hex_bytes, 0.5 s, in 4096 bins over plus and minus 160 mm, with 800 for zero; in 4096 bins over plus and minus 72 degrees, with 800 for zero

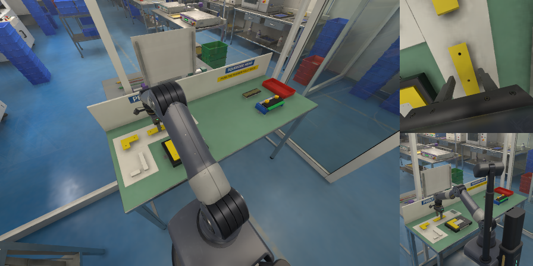R -258 651 609, 0 100 0, -52 0 86, 56. Base. Camera 692, 0 76 65, 100 0 0

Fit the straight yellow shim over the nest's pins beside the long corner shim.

80680187D80D7FF8008B7800800800
